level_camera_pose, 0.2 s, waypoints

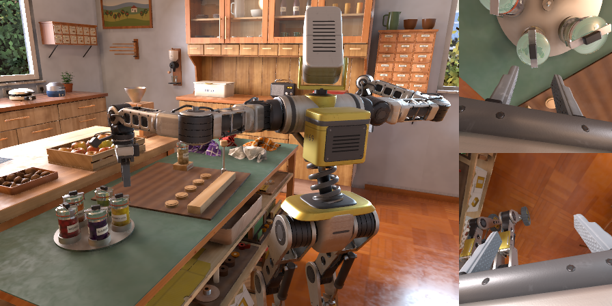R 577 327 1515, 0 100 0, 96 0 28, 110. L -324 390 1039, 0 100 -1, -36 0 93, 51. Base. Camera 555, 0 28 96, 100 -1 0
R644582629500600500596500528110 L419597510500600499464500593051 B500500500

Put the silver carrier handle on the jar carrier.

L426596522500600500464500593051
